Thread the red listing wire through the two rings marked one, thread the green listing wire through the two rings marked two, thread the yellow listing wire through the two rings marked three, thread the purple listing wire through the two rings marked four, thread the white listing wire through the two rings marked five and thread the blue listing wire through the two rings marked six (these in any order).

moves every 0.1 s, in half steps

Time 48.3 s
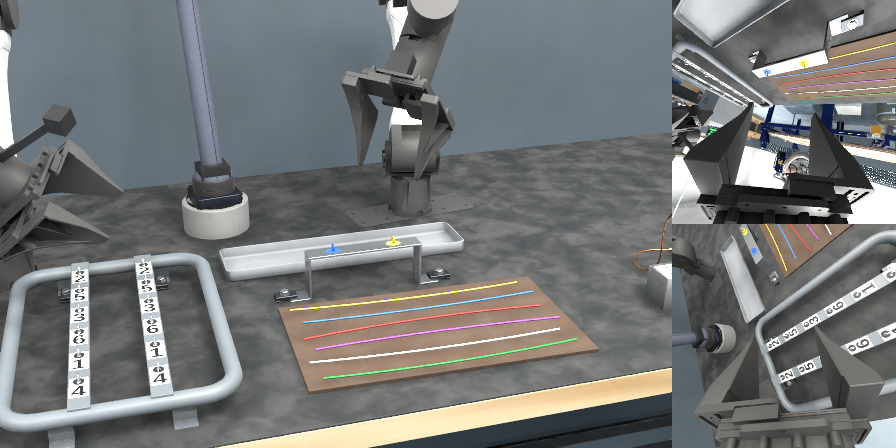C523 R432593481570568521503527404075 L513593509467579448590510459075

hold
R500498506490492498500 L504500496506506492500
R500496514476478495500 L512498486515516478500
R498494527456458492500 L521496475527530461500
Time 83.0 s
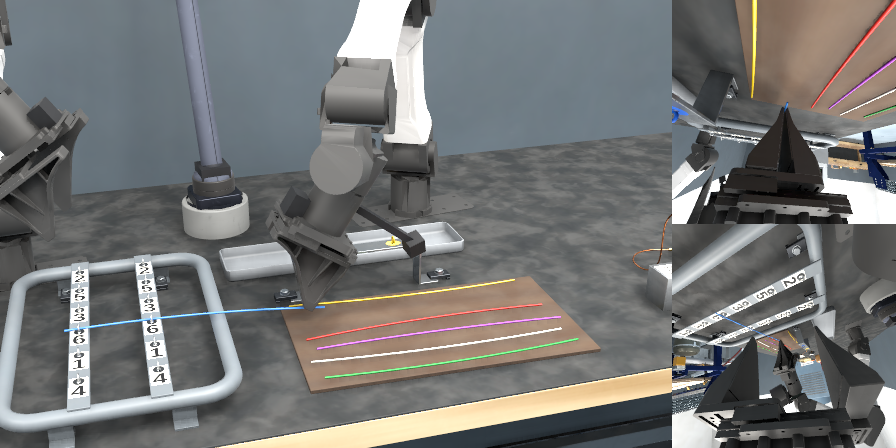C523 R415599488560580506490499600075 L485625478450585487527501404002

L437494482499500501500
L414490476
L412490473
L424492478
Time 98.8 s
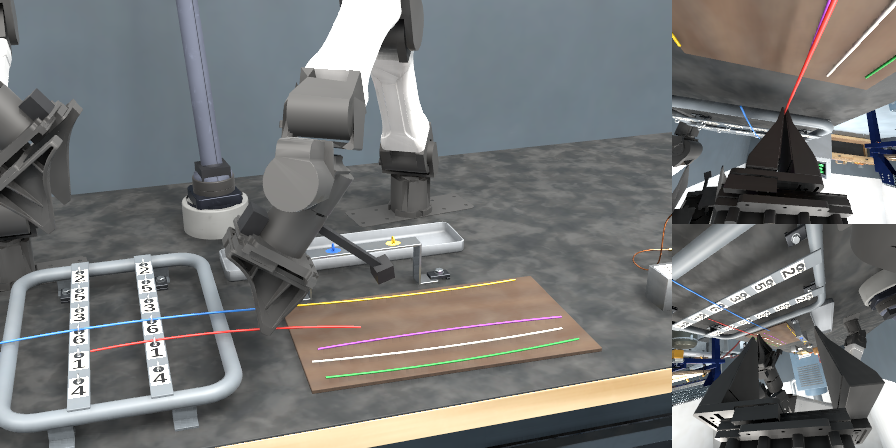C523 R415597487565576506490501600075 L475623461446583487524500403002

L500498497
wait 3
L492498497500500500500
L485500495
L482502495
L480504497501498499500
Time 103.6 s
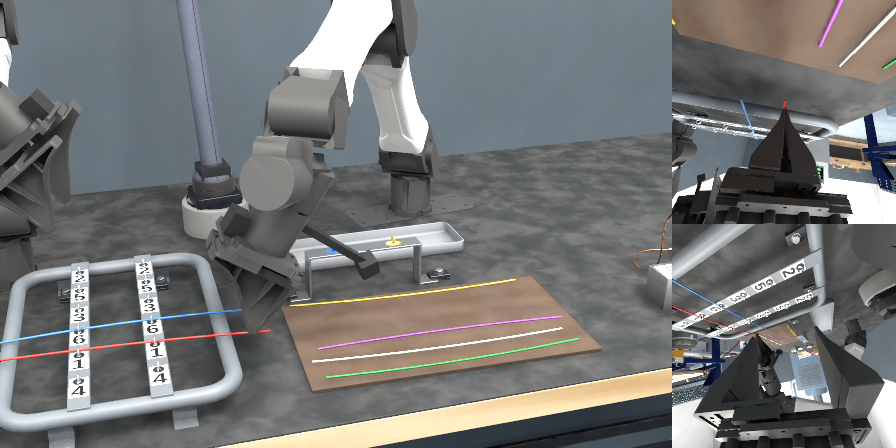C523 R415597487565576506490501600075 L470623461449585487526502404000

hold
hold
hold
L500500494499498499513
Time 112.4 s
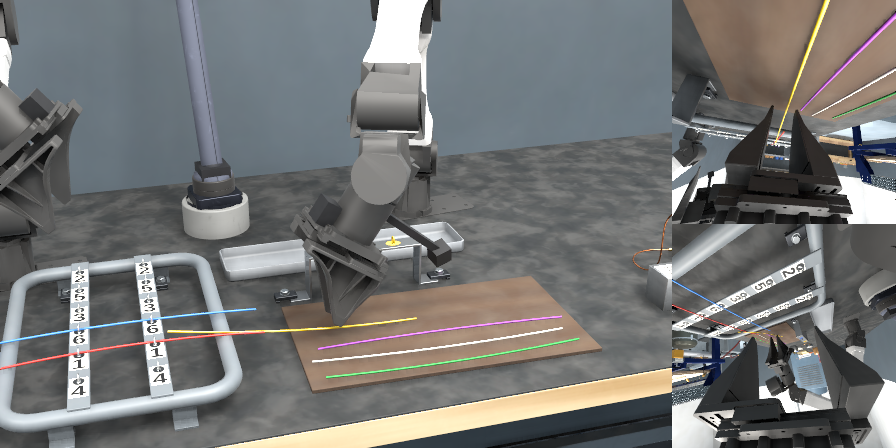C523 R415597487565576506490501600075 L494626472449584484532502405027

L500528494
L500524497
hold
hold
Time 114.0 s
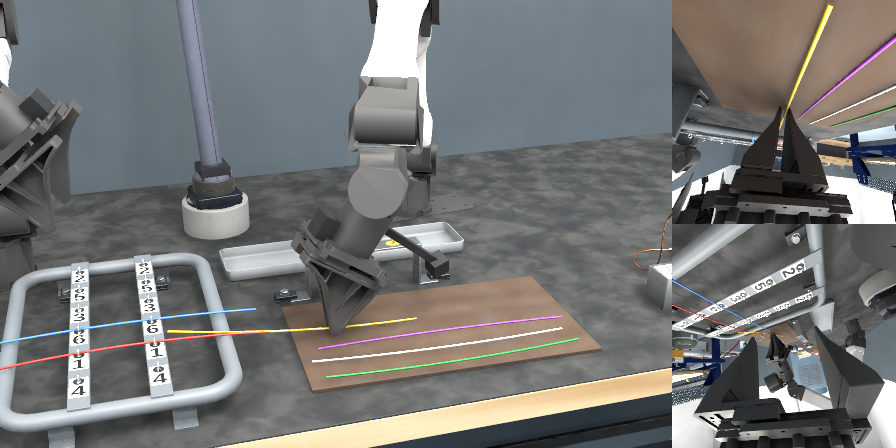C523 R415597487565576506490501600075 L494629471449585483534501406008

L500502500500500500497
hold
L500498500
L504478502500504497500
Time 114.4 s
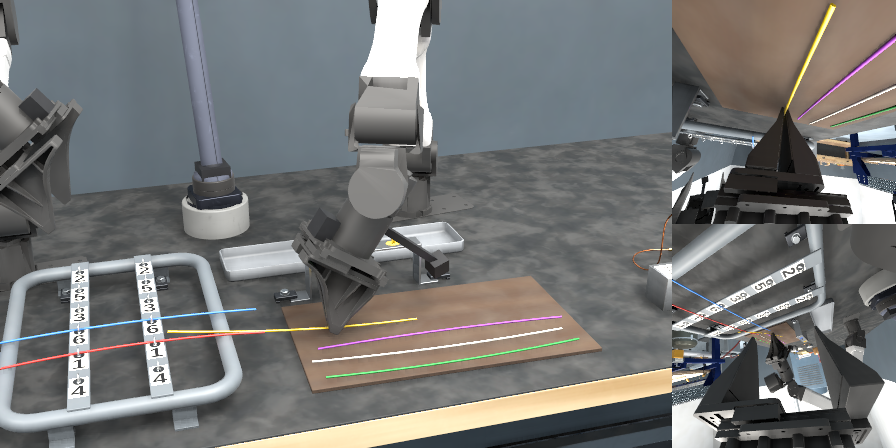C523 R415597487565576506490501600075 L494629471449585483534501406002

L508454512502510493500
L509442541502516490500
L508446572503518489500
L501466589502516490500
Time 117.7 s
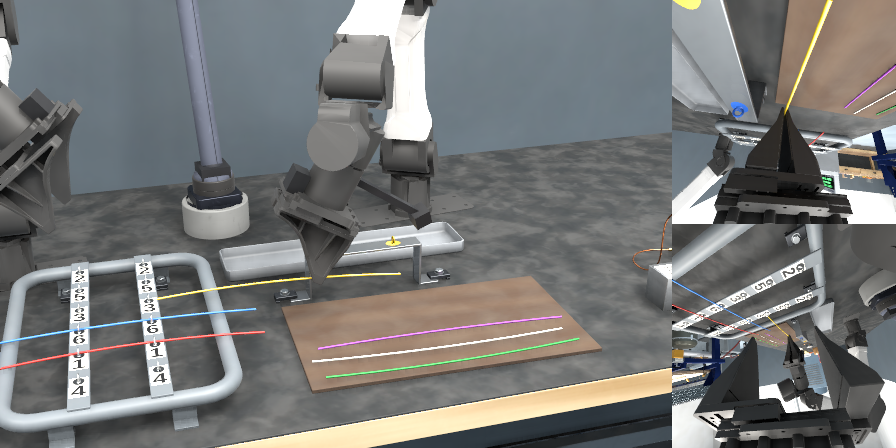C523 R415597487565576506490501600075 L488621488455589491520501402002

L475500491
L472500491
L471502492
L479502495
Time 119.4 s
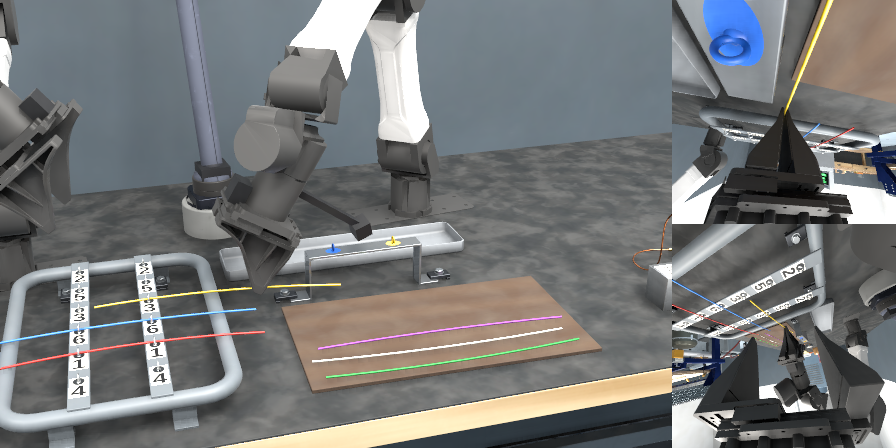C523 R415597487565576506490501600075 L470624487452587488527501404002

hold
L495500494
L488498493
L483498491
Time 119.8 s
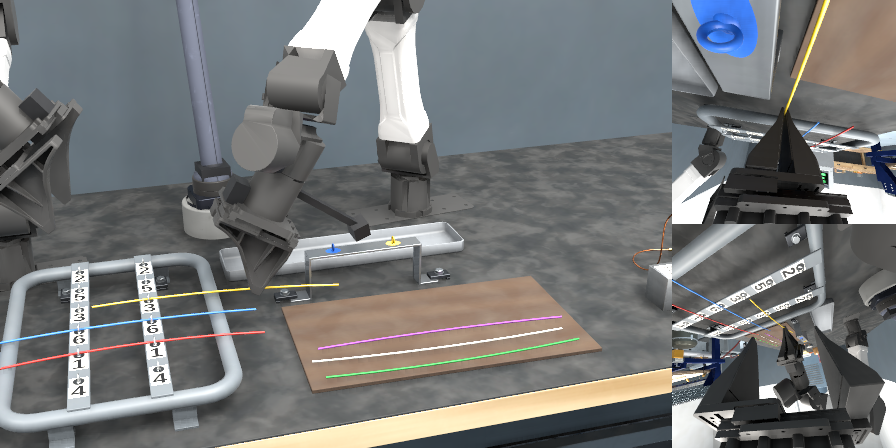C523 R415597487565576506490501600075 L469623486452587487527501404002

L483498494
L483500497500498500500
L482500495
L478500494
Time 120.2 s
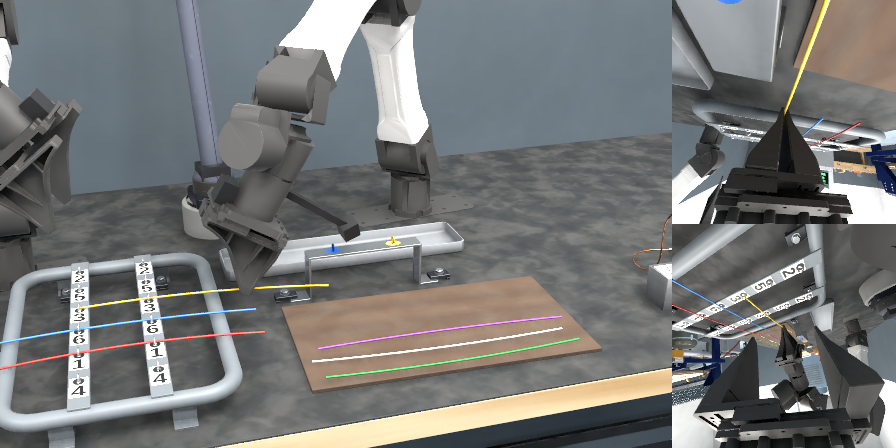C523 R415597487565576506490501600075 L466623485452586487527501404002

L476498492
L482498495
hold
hold
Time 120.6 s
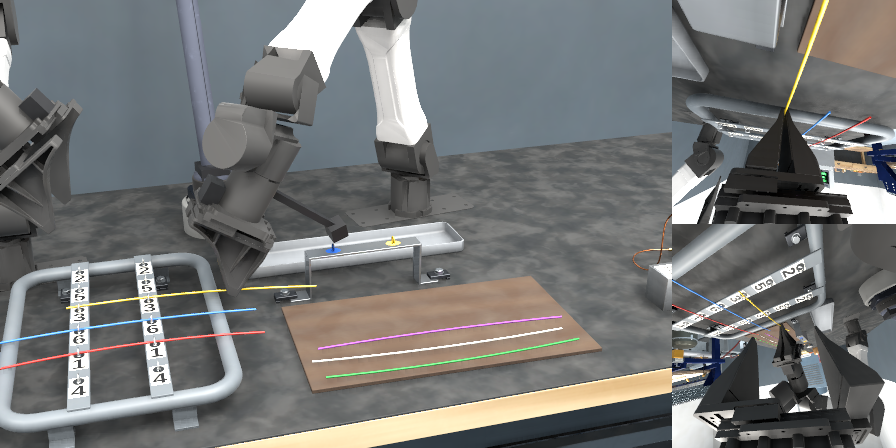C523 R415597487565576506490501599075 L463623484451586487527500404002

hold
L501502499499498499528
hold
hold
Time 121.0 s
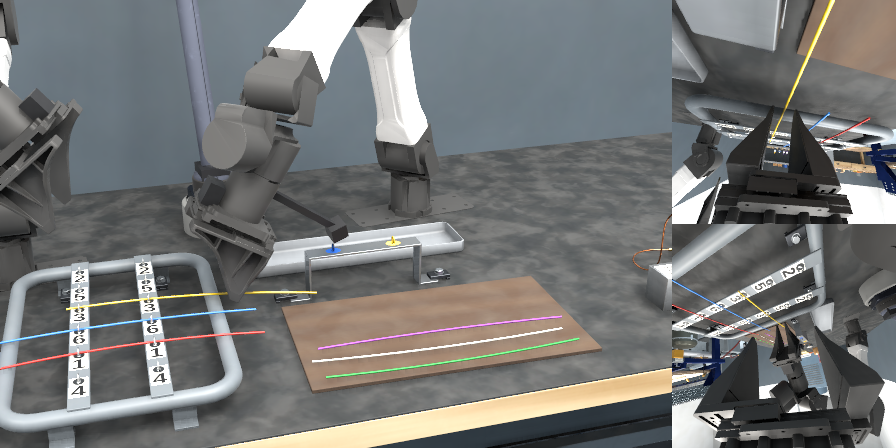C523 R415597487565576506490501599075 L463623484452587486528500404030

hold
L506500500501500499500
L535502511503500492500
L567504522505502482500
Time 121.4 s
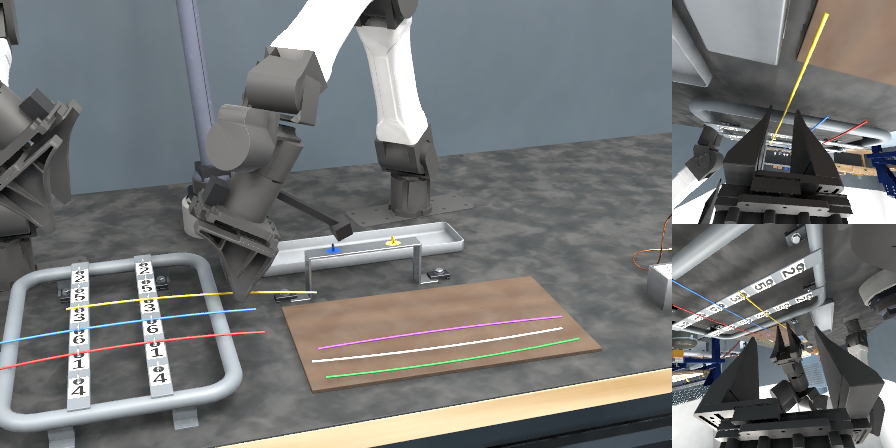C523 R415597487565576506490501600075 L466623485454588487528500404030

L591508530505502479500
L595510531505500482500
L573510525503500489500
L546508514502500496497
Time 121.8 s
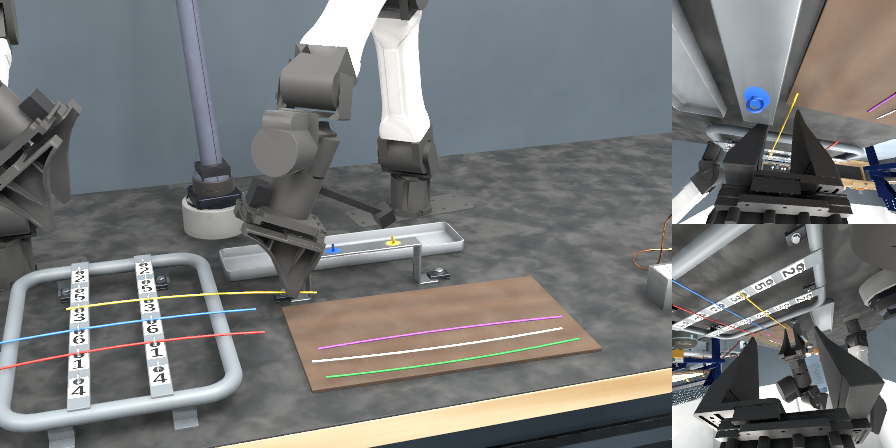C523 R415597487565576506490501600075 L481625490463592490527500404029

L522506506
L513502505500500497497
hold
L510502505502500496497
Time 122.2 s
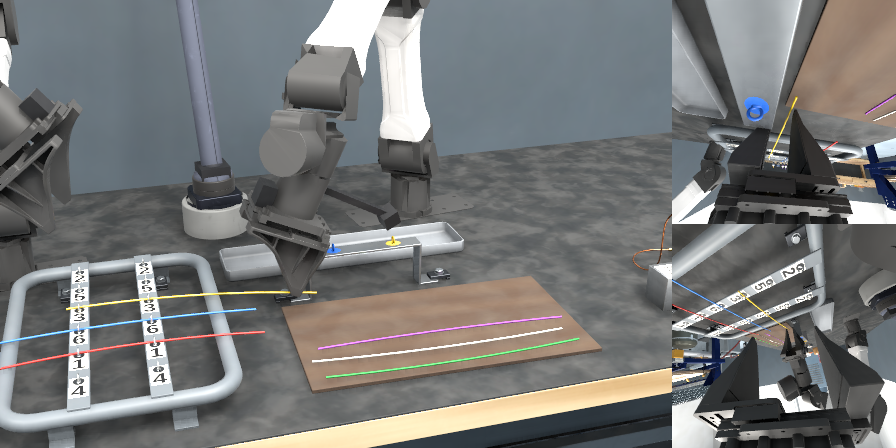C523 R415597487565576506490501599075 L482625490462592489527500404021

hold
L510502505502500496497
hold
L510502505502502496497
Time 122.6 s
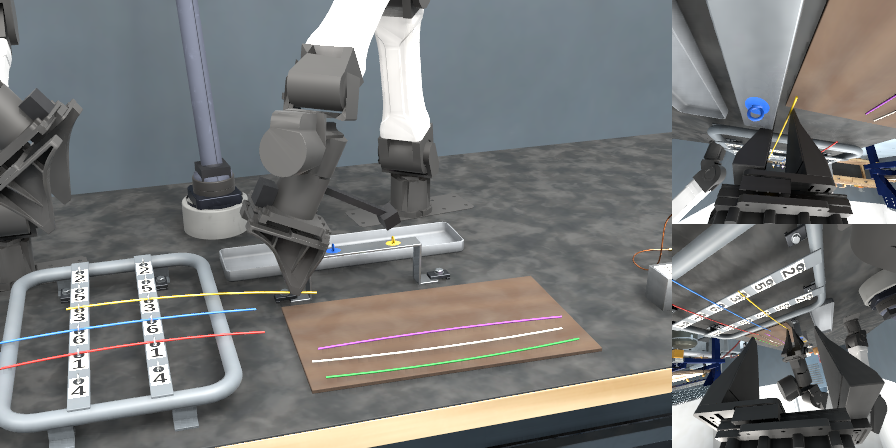C523 R415597487565576506490501599075 L482625490462592490527501404015

hold
L510502505500500494497
hold
L510502505502500496497
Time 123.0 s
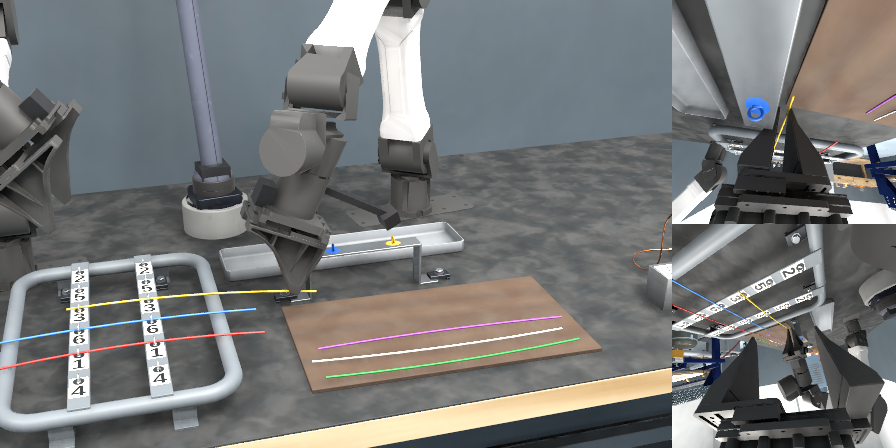C523 R415597487565576506490501599075 L482625490462592489527500404012

hold
L511502503502500496497
hold
L507502502
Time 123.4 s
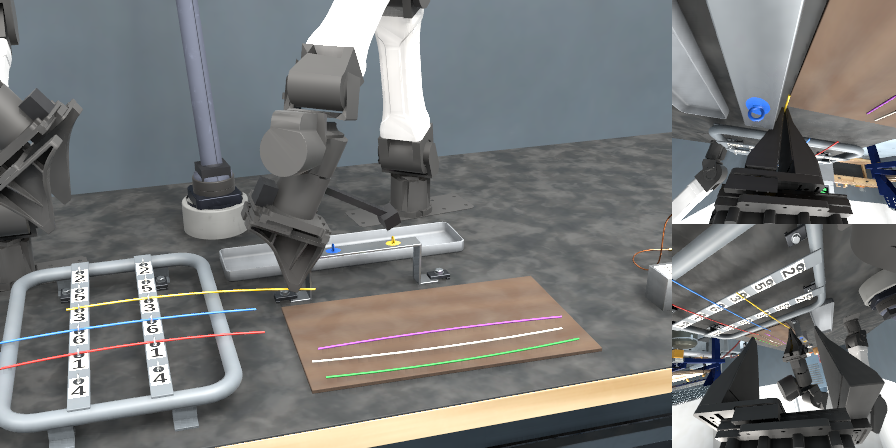C523 R415597487565576506490501599075 L482625490461592490527501404002

L487500498
L464496490
L437492482
L420490479
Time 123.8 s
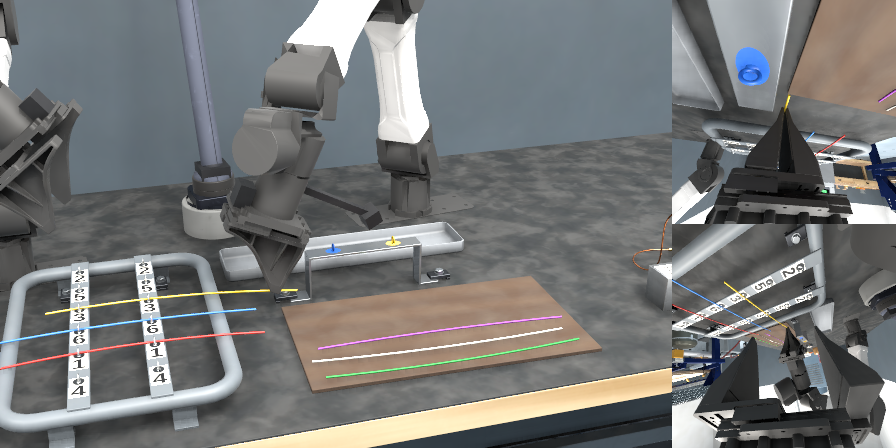C523 R415597487565576506490501599075 L474624488463592490527500404002

L424492481
L442496488
L466498496
hold
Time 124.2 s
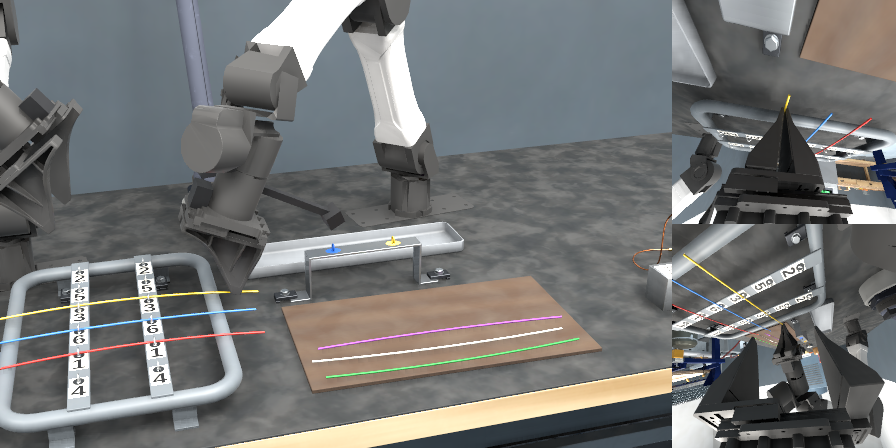C523 R415597487565576506490501600075 L464623486463592490526500404002

hold
hold
L503502500500498497511
hold
hold
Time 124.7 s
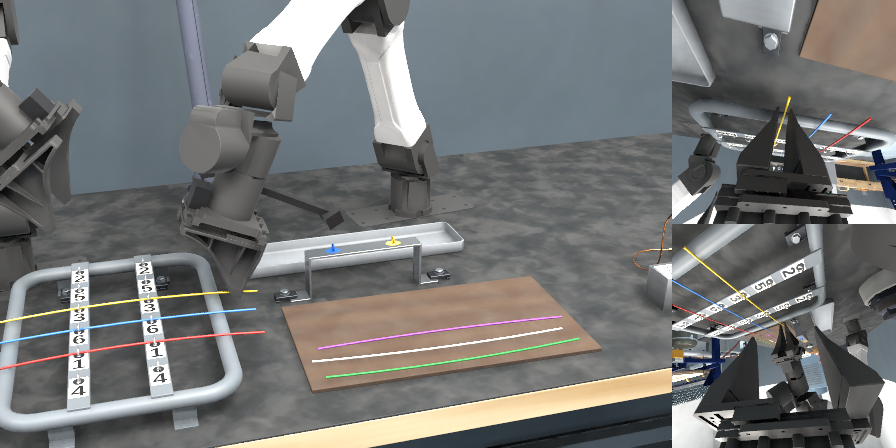C523 R415597487565576506490501599075 L464623486463592490527500404013

hold
L503496500
L510478502503498494500
L523458501505500487500
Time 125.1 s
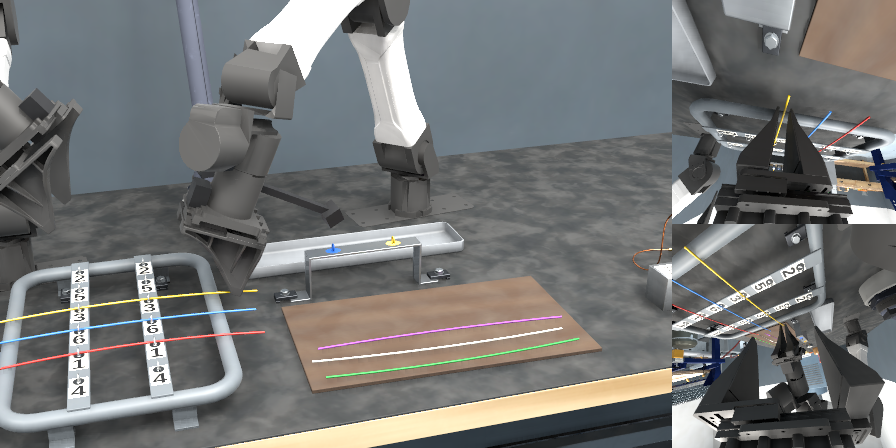C523 R415597487565576506490501599075 L464622486464593490527500404013

L547460494505500476500
L571476485507500469500
L590494476507500463500
L600502469507502461500
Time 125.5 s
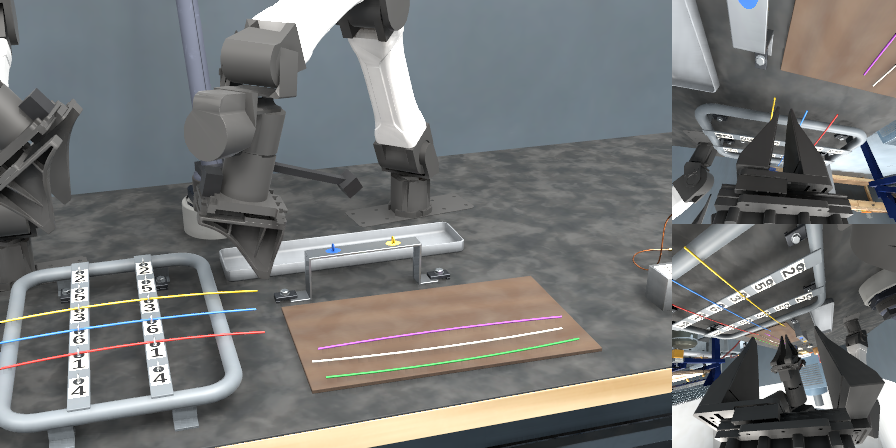C523 R415597487565576506490501599075 L475616483481598493527499404013

L604506468508502459500
L606506469510500458500
L606506469510500458500
L607506468510500458500
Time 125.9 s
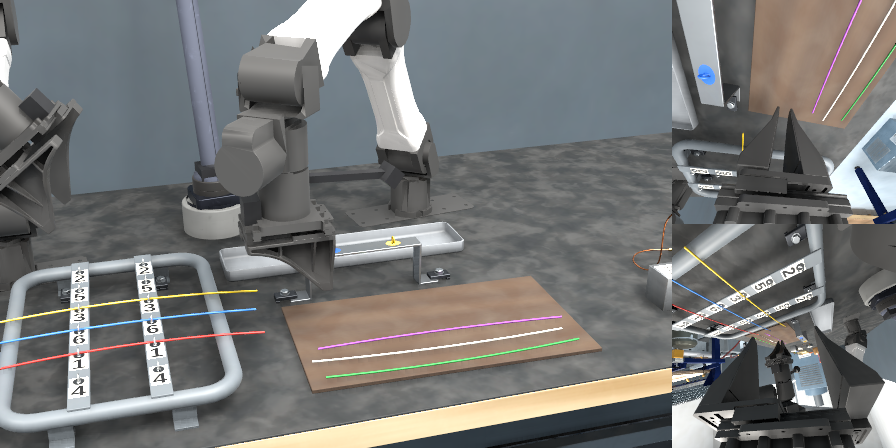C523 R415597487565576506490501599075 L495617477507600499526497404013

L604506468510502458500
L603504467510502458500
L606504467508502459500
L606504467508502459500
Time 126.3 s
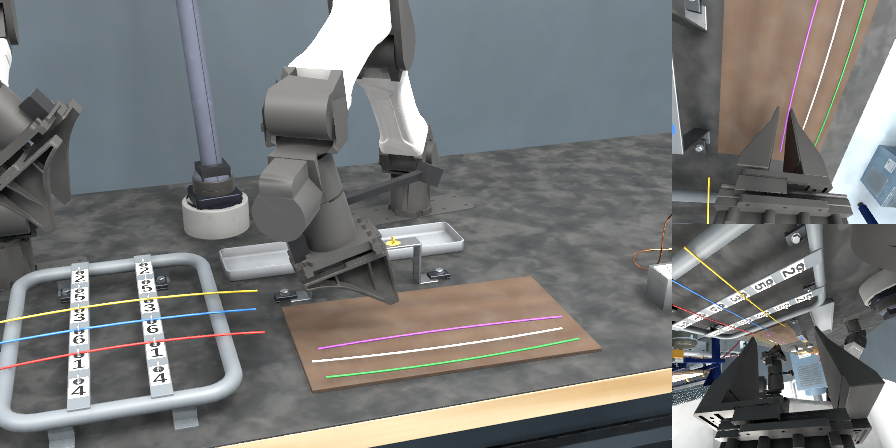C523 R415597487565576506490501599075 L514618471533594504525496403013

L604510468510502461500
L596516471511500462500
L577526477512500472500
L557532485510502482500
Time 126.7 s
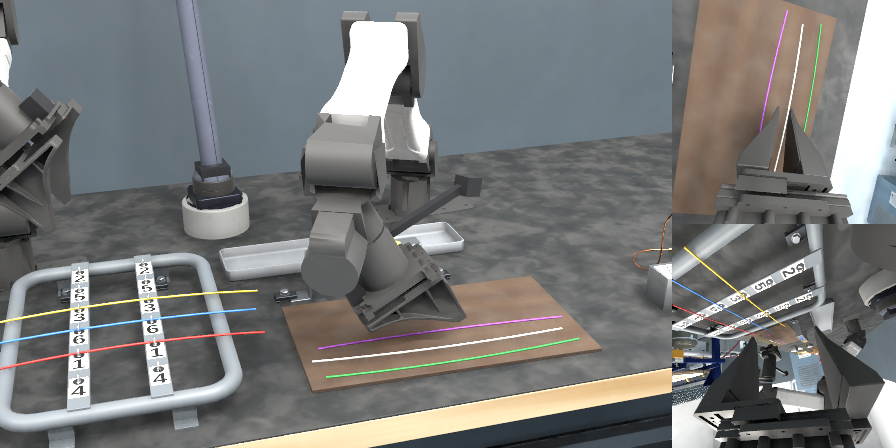C523 R415597487565576506490501599075 L531621466554584510524496403013

L533524491507502490500
hold
hold
hold
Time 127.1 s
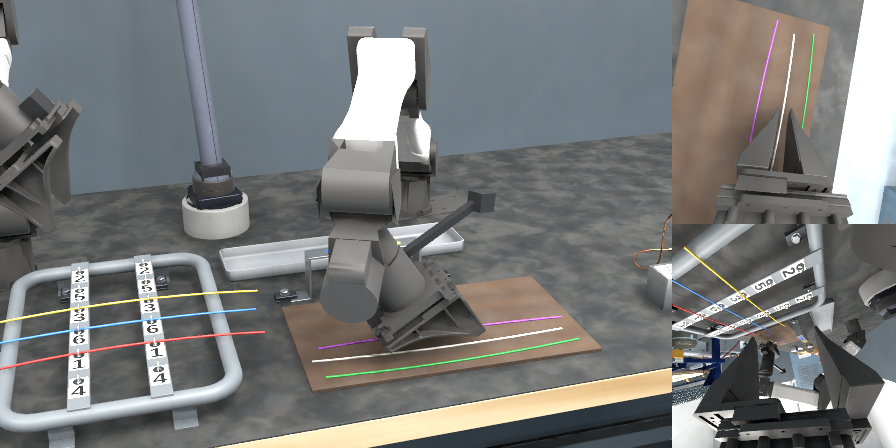C523 R415597487565576506490501599075 L535624465557581512524498403013

L504516502
L506528500
L506526500
hold
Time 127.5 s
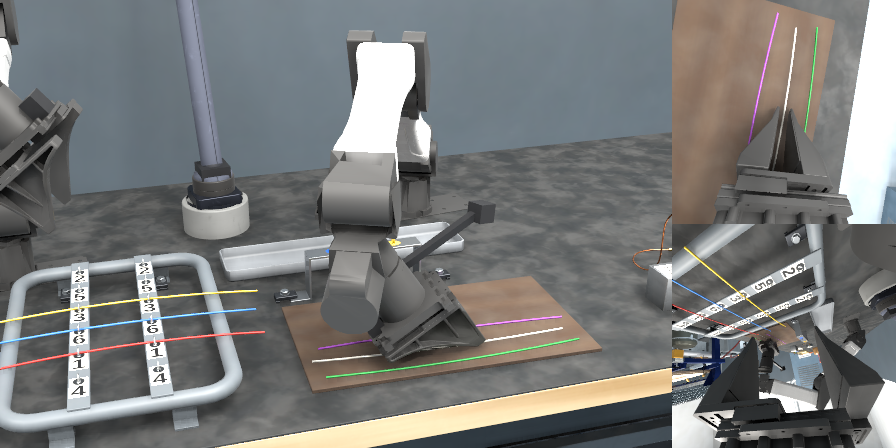C523 R415597487565576506490501600075 L536627465557581512523498403013

hold
hold
L500506500500500500497
hold
L499506499501500501497
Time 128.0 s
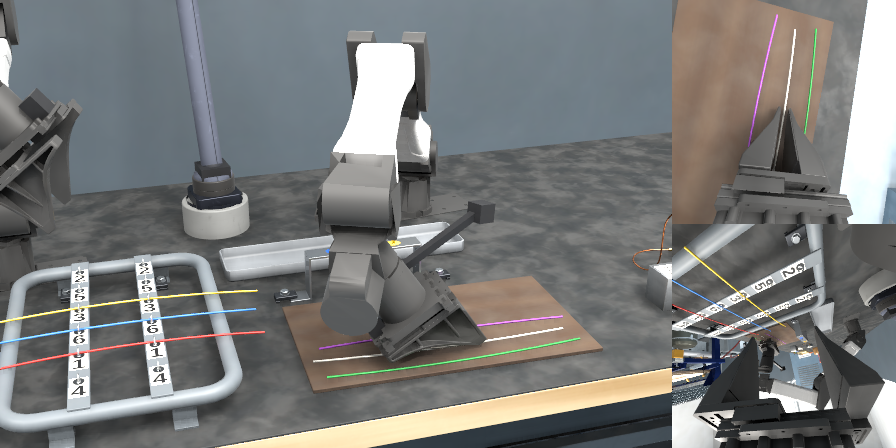C523 R415597487565576506490501599075 L536627465558580512523498403010

hold
L499506499500500503497
hold
hold
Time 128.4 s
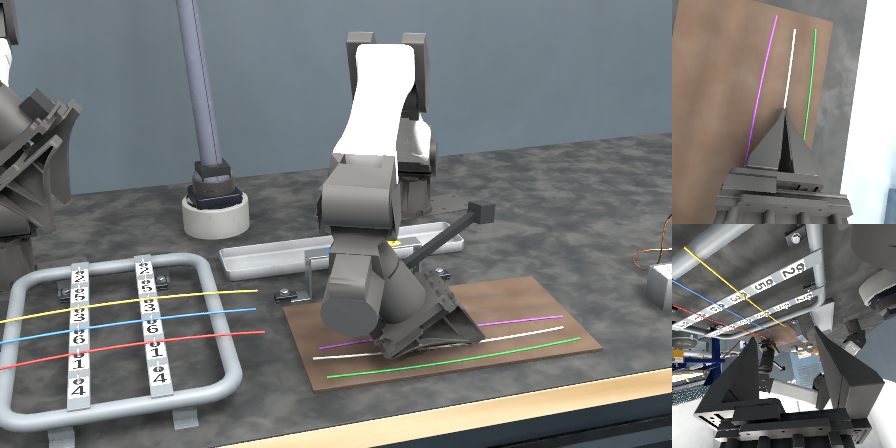C523 R415597487565576506490501599075 L536627465558580512523498403001

hold
hold
L499494499497500511500
L497482500495500521500
L490470498492500529500
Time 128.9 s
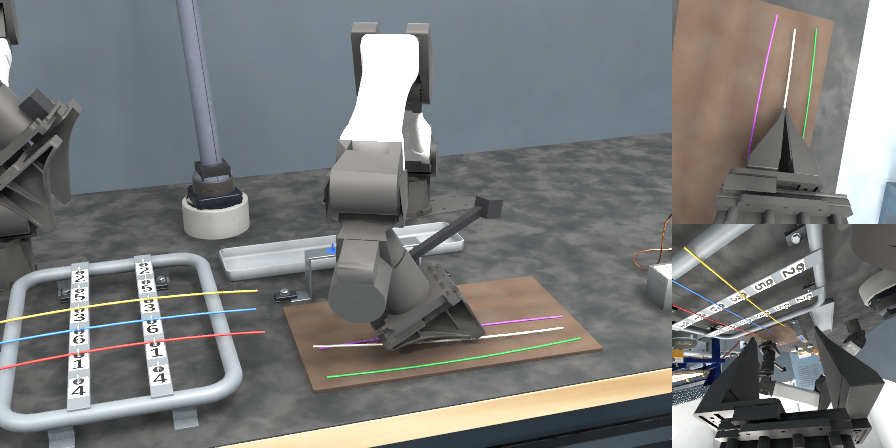C523 R415597487565576506490501600075 L536625465552585511523499403001

L475464496489500532500
L445474491485500522500
L416486486481498509500
L393494480479498501500
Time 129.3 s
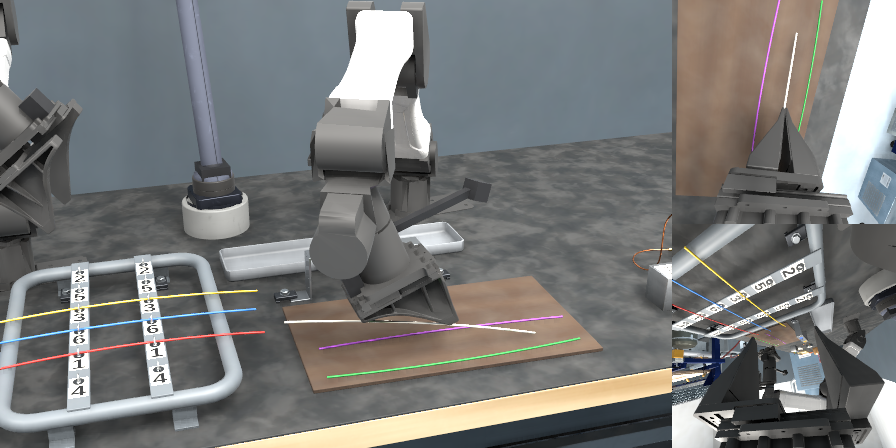C523 R415597487565576506490501599075 L525621463542591502524491403001

L385496476477498499500
L386496478479498498500
L393498482479498495500
L417504487482496490500
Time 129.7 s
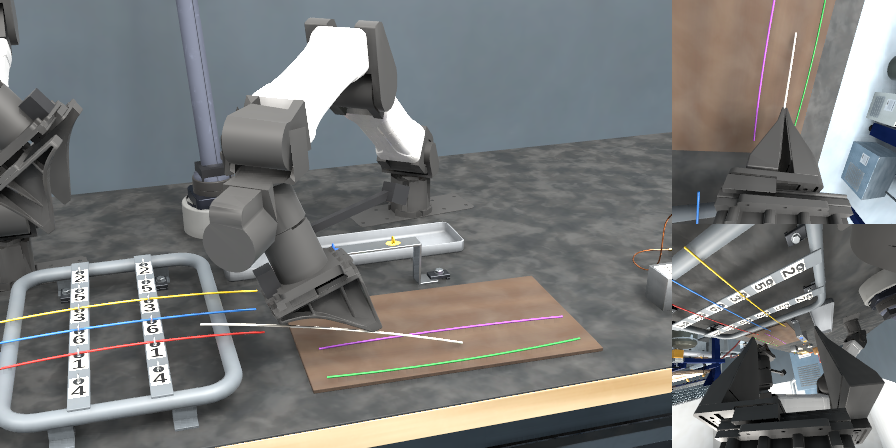C523 R415597487565576506490501599075 L505620459543589490524477406001

L444512493485496487500
L466516496488496484500
L480514497489496486526
L490510498493498490500
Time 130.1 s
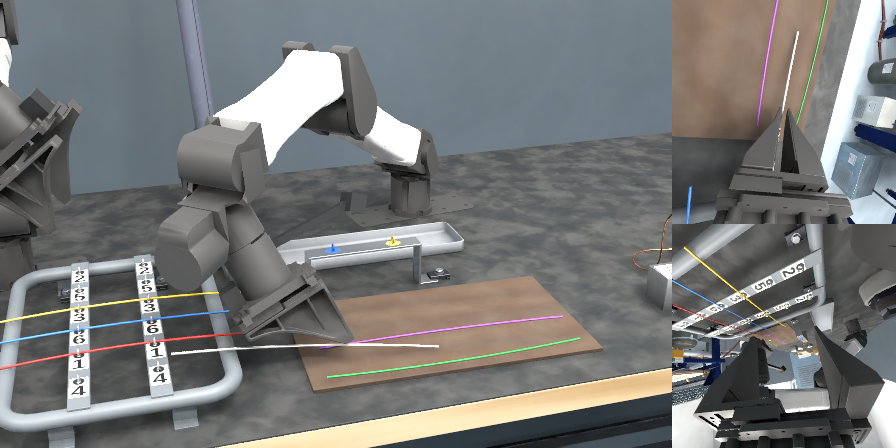C523 R415597487565576506490501599075 L498623458551584484524468408018

hold
hold
hold
L503498500501500510500
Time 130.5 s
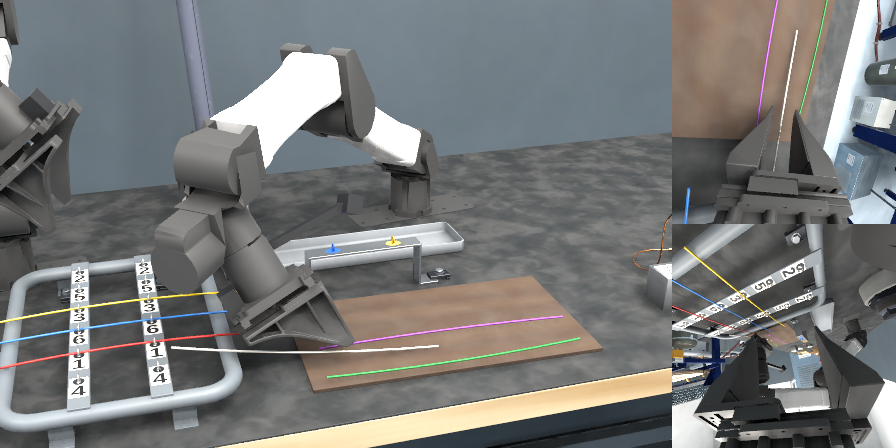C523 R415597487565576506490501599075 L498623458552584484524467409027

L501492501499502525500
L499492501501506551500
L496498501502510572500
L497504503503514588500
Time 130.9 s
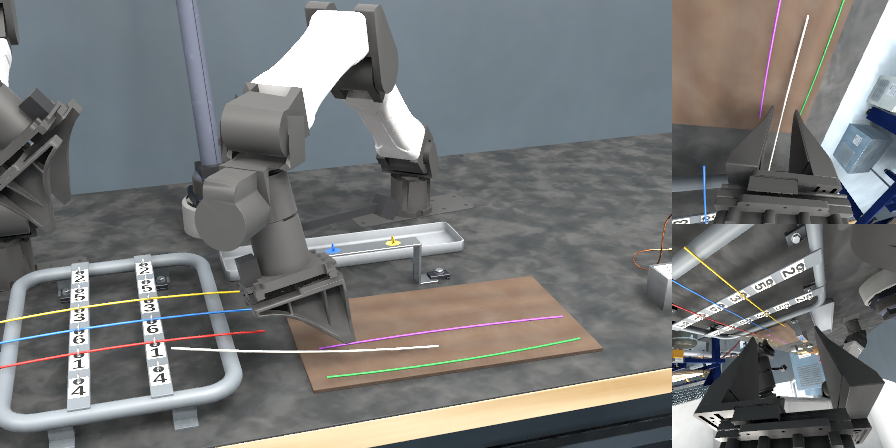C523 R415597487565576506490501599075 L498622458519597483530478407027

L496506504503516593500
L496506504501514589500
L498506504502512584500
L497504503501510568500
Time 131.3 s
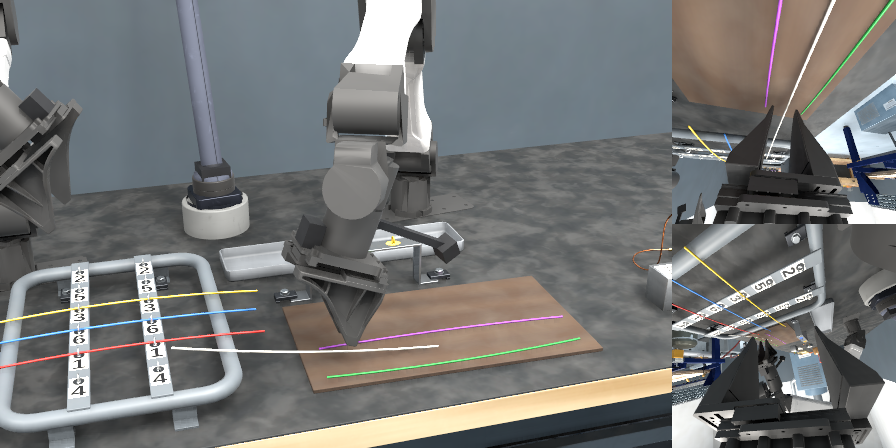C523 R415596487565576506490501599075 L498624459463592485530497405027

L497504503500508550500
L499502501499506528500
hold
L500496497498502504500
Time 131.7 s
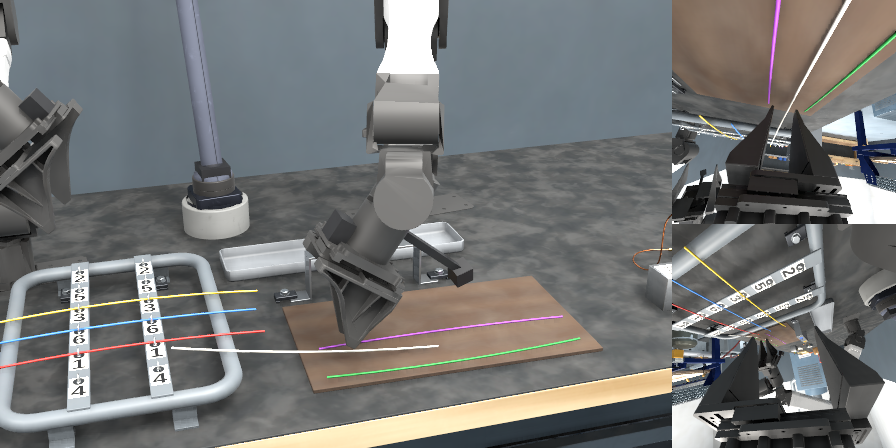C523 R415596487565576506490501599075 L497625459448584487527502404027

hold
hold
L496502493500502500500
L496510487500504500500
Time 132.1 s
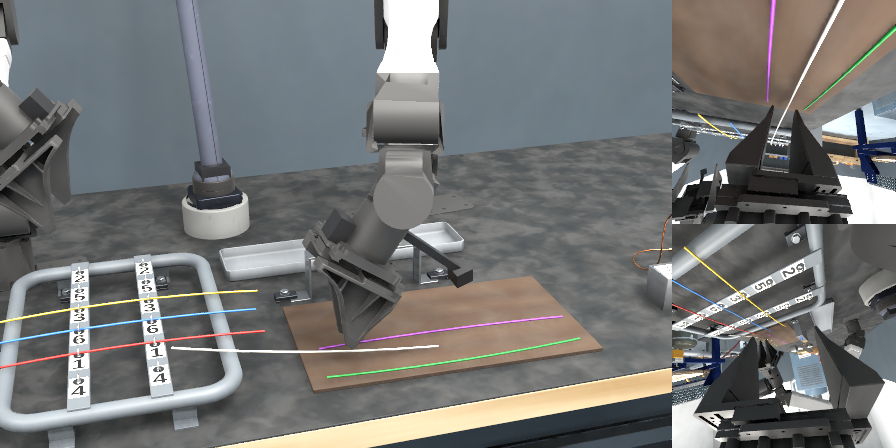C523 R415596487565576506490501599075 L497625458448584487527501404027

L499522487500504500500
L497530494
L497522497
L499512499
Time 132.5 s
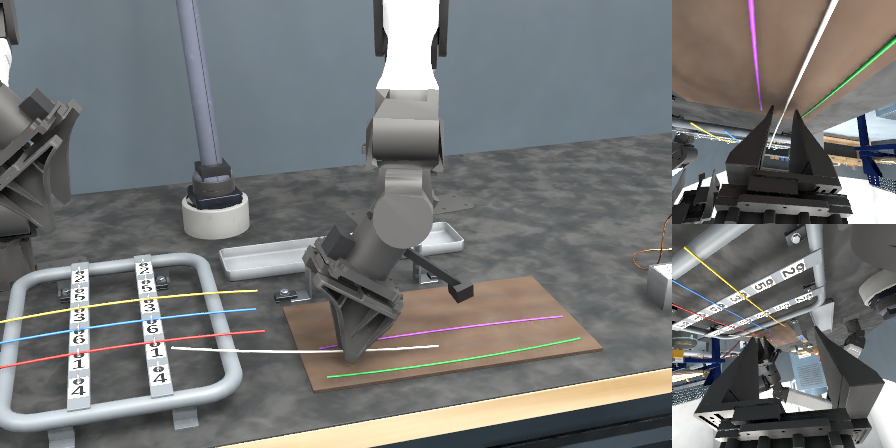C523 R415596487565576506490501599075 L497629457448584488525502403027

hold
L500504500500502500497
hold
L500502500500502500497
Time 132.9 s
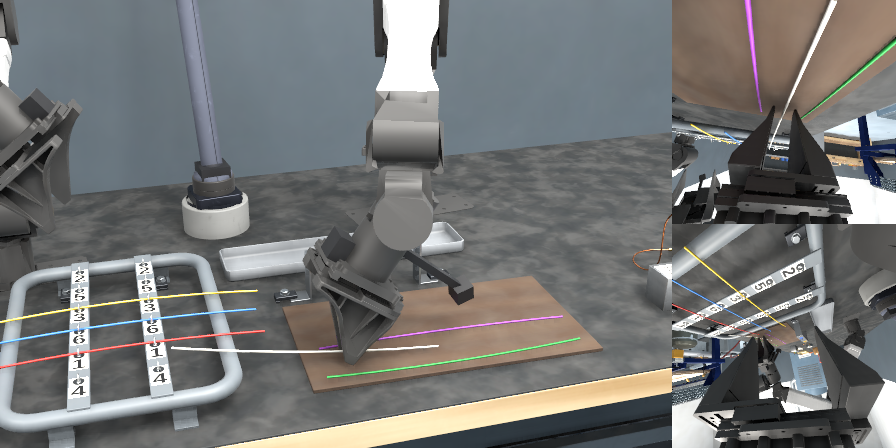C523 R415596487565576506490501599075 L497629457448584488525501403021

hold
L499502501501500501497
hold
L499502501500500500497
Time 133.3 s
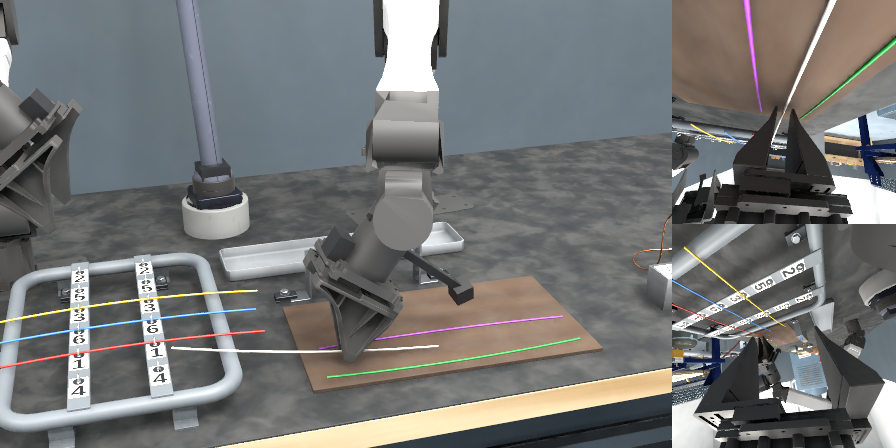C523 R415596487565576506490501599075 L497629457447584488525501403015

hold
L500502500500500500497
hold
L500500500501500501497
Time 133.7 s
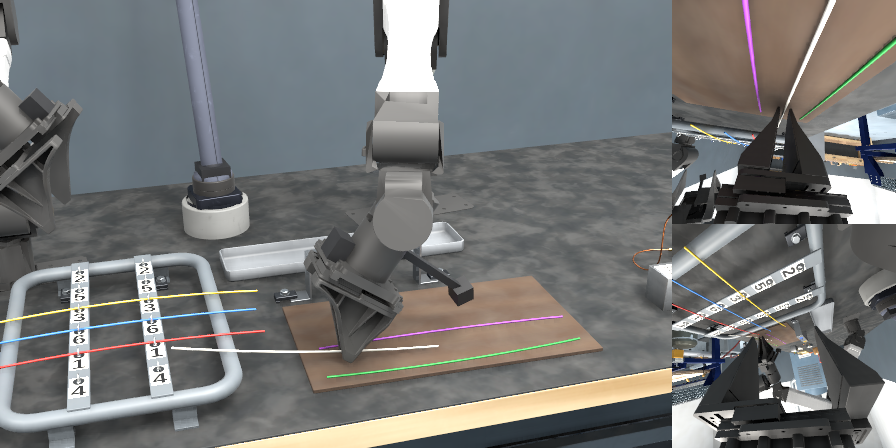C523 R415596487565576506490501599075 L497629457447584488525501403007

hold
L499500501500500500497
hold
L501498501
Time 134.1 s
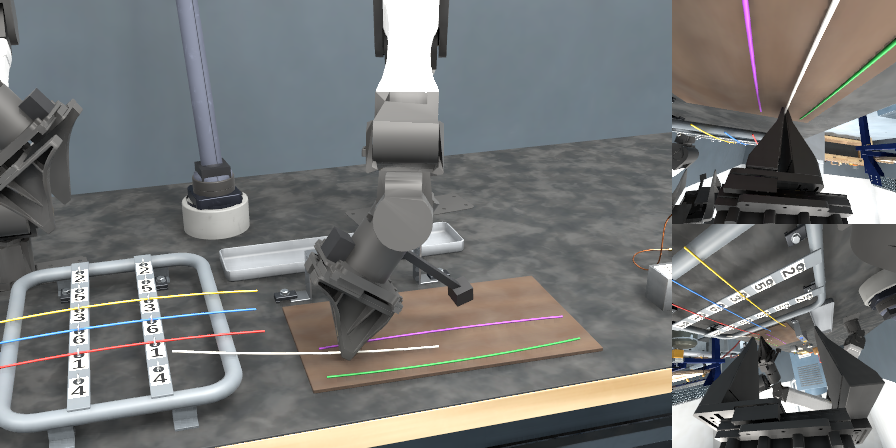C523 R415596487565576506490501599075 L497629457447584488525501403002

L503472503501498499500
L504444507502496496500
L505418520502494493500
L503412538502492493500
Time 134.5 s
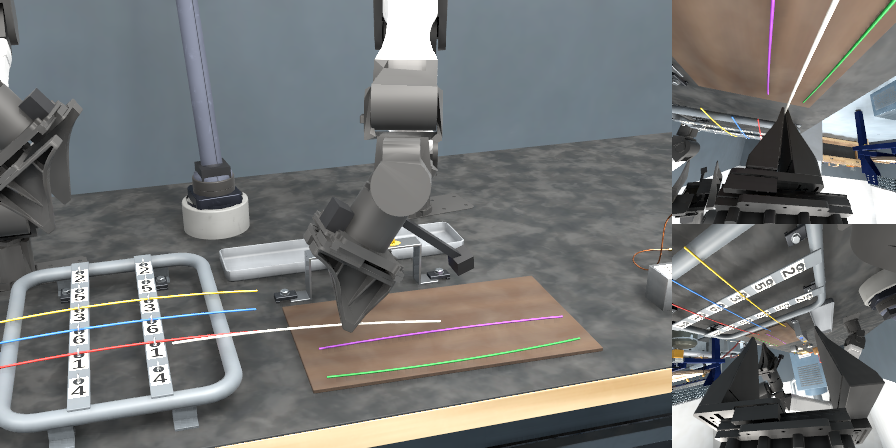C523 R415596487565576506490501599075 L497619459450585487527501404002

L496436572502494493500
L488468601
L482492621502496496500
L479498624
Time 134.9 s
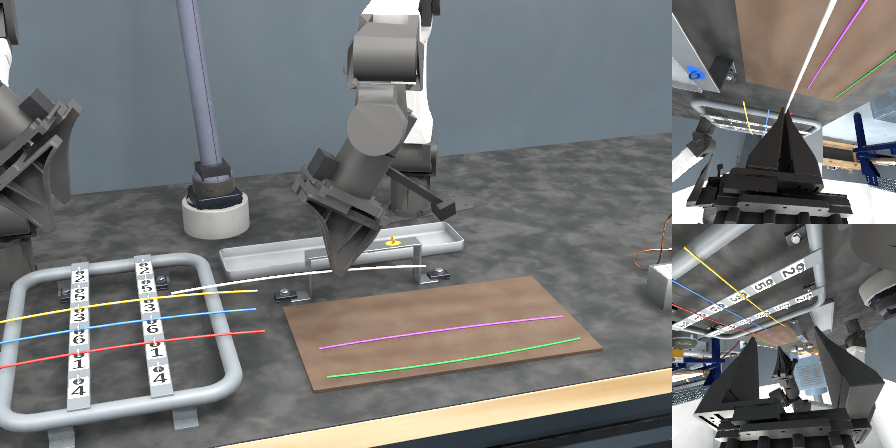C523 R415596487565576506490501599075 L495613478452587487529501404002

L479500624500496497500
L479502627500496497500
L480502622499496496500
L481506611499496496500
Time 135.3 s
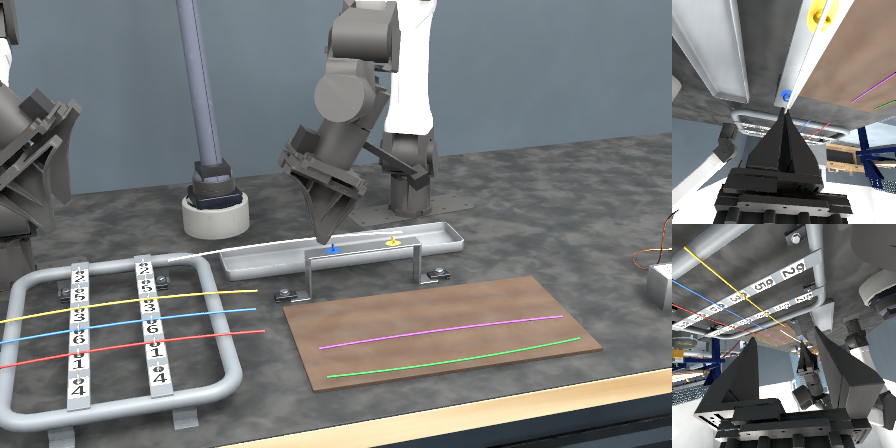C523 R415596487565576506490501599075 L490613501454588486531501405002

L482522574
L485540539
L488546511
L492540497
